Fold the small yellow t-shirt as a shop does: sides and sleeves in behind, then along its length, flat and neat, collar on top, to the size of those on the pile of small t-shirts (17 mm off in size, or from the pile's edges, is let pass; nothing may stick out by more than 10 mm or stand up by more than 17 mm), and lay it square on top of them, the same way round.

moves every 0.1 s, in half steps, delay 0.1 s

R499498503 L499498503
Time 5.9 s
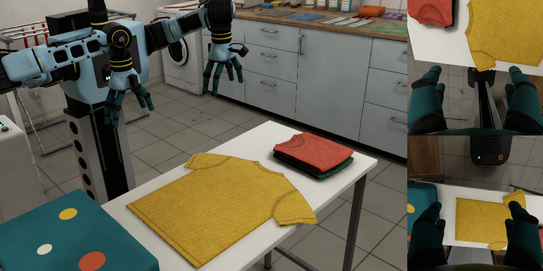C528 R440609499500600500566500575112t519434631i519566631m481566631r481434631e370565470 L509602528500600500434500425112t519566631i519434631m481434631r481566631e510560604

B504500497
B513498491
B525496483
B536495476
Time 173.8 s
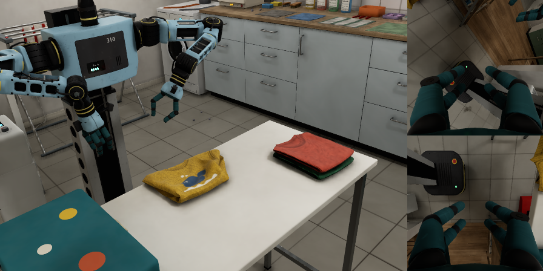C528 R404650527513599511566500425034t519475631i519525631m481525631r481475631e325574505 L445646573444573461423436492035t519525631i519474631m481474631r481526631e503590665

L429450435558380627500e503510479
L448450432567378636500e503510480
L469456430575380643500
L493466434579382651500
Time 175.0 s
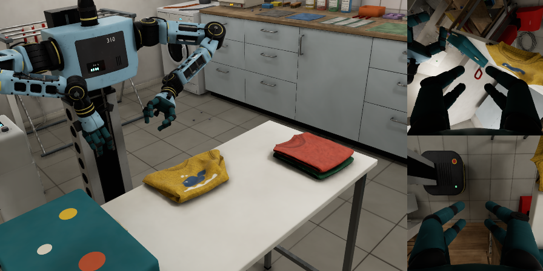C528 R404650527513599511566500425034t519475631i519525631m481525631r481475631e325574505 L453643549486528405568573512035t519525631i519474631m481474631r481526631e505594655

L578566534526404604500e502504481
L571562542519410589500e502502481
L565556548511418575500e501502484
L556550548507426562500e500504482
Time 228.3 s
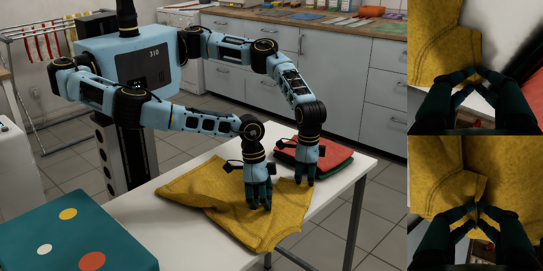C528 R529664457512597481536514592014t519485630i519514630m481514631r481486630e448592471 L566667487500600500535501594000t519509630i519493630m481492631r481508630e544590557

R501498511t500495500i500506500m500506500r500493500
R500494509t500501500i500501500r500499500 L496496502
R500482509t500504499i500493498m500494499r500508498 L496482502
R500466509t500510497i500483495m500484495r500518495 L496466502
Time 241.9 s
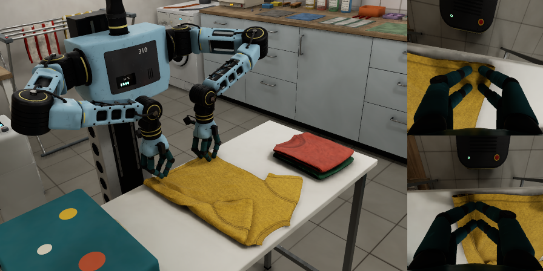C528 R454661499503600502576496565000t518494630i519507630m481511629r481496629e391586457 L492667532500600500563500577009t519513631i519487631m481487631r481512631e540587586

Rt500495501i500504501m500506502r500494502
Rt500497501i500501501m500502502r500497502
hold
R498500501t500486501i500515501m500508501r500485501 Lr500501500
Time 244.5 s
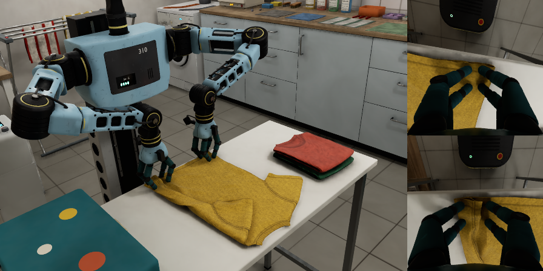C528 R453667497502600501576498565035t518474631i519526631m481526631r481475631e391588458 L492667532500600500563500577009t518513631i519487631m481488631r481513630e540587586

Lt499501501i500499500
hold
Rt500503501i500496500m500496500r500504500
R496500500t500505500i500495500m500495500r500506500 Lr500500501
R494500496i500495500m500495500
R490500494t500506500i500495500m500495500r500506500
R490500494t500505500i500495500m500495500r500506500 Lt501500500
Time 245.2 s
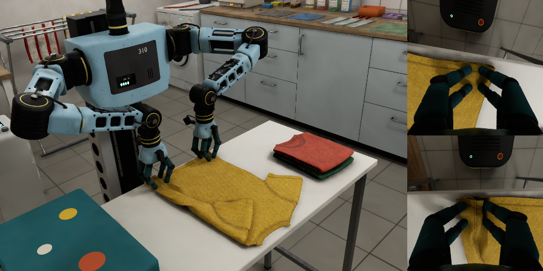C528 R452667497502600501576498565025t518480631i519521631m481521631r481480631e390588457 L492667532500600500563500577009t518513631i519487631m481488631r481512631e540587586

R490500494t500505500i500495500m500495500r500506500
R491500496t500505500i500495500m500495500r500505500 Li500500499
R491500496t500505500i500495500m500495500r500505500
R493500495t500505500i500495500m500495500r500505500
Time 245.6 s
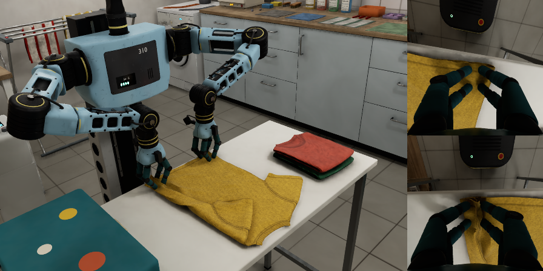C528 R451667496502600501576498565013t518486631i519516631m481515631r481486631e388588457 L492667532500600500563500577009t519512631i519487631m481488631r481512631e540587586

R493500495t500505500i500495500m500495500r500505500 Lt500501500r500501500
Rt500505500i500495500m500494500r500505500 Li500500501
Rt500505500i500495500m500494500r500505500
R497500499t500505500i500495500m500494500r500506500
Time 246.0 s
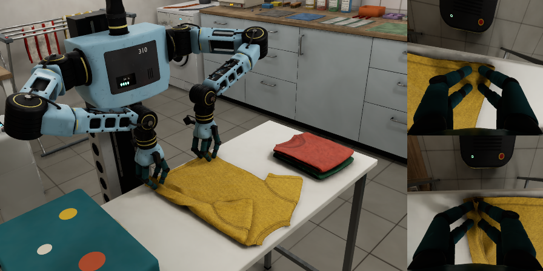C528 R450667495502600501576498565003t518492631i519511631m481511632r481491632e387588457 L492667532500600500563500577009t519513631i519487631m481488631r481513631e540587586

Rt500505500i500494499m500493499r500506499
Rt500506500i500493499m500492499r500507499
Rt500502500i500495499m500494499r500504499
Rt500512494i500480491m500480490r500520490
Rt500525484i500463475m500463474r500537474
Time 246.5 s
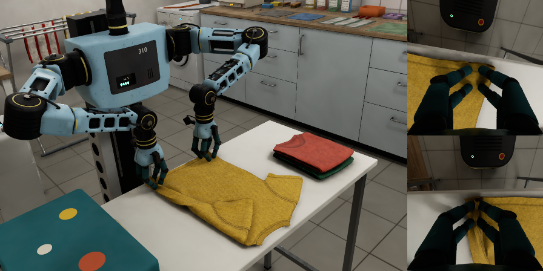C528 R450667495502600501576498565000t518494632i519509632m481508633r481492632e386588457 L492667532500600500563500577009t519513631i519487631m481488631r481513631e540587586

Rt500534474i500452457m500453456r500547456
R499502503
Rm500453457r500547457
hold
hold
hold
hold
hold
hold
Li500499500
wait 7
Lt500500501
hold
hold
hold
R502496504
R505490504
R506484508
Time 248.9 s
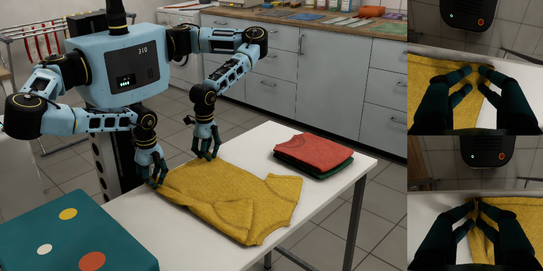C528 R450666495502600501576498565000t518494632i519509632m481508633r481492632e387588457 L492667532500600500564500577009t519512632i519487631m481488631r481513631e540587586

R510482511 Lt500501500
R511482512
R514484513e523486502
R514488515e526488502 Lt500501500
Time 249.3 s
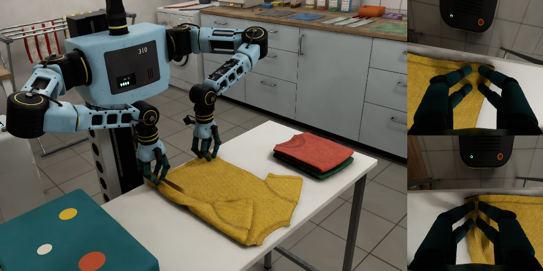C528 R452663497502600501576498565000t518494632i519509632m481508633r481492632e389587457 L492667532500600500564500577009t519513631i519487631m481488631r481513631e540587586

R517492516e529492503
R518498518e526502502
R518504518 Li500500501r500501501
R516510519
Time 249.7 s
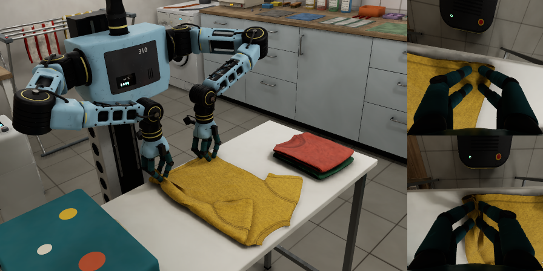C528 R455663499502600501576498565000t518494632i519509632m481508633r481492632e393586458 L492667532500600500564500577009t519513631i519487631m481488631r481513631e540587586

R515512517
R514514515500500500500
R514514513
Lr500501500
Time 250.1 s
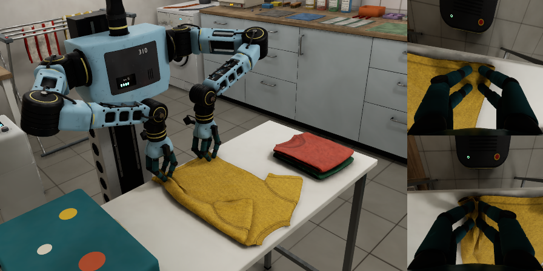C528 R458665502502600501576498565000t518494632i519509632m481508633r481492632e398588458 L492667532500600500563500577009t519513631i519488632m481488631r481513631e540587586

hold
Li500499500
hold
hold
Li500499500
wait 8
R495494498
R491488496501500497500
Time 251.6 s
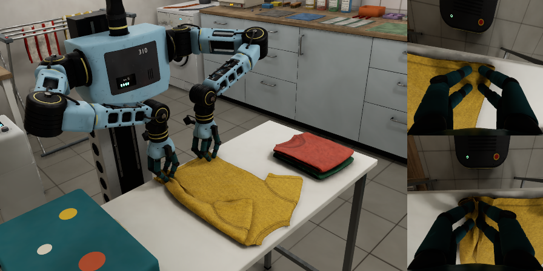C528 R458665502502600501576498565000t518494632i519509632m481508633r481492632e398588459 L492667532500600500563500577009t519513631i519487631m481488631r481513631e540587586

R486482489503500496500
R482480487504500495500
R478480484506500495500
R476480483505500493500
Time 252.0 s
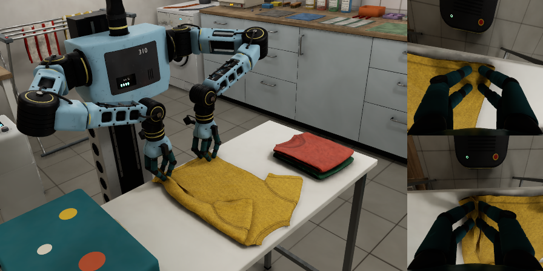C528 R456663500504600503576495565000t518494632i519509632m481508633r481492632e392587458 L492667532500600500563500577009t519513631i519487631m481488631r481513631e540587586

R474482480507500492500
R471482479507500492500
R470486477507500492500
R470490477507500492500 Lr500502500
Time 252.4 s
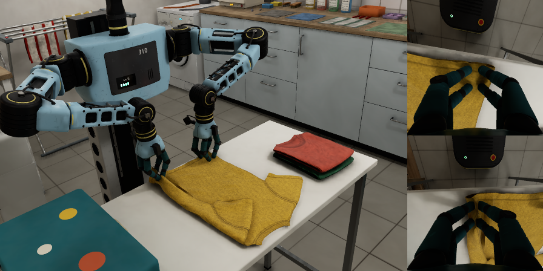C528 R451660497509599507575488565000t518494632i519509632m481508633r481492632e382586457 L492667532500600500563500577009t519513631i519487631m481488631r481513631e540587586

R470496477505500493500i500454458
R470498477505500493500
R471502479505500493500
R474504480504500495500 Lt501500500
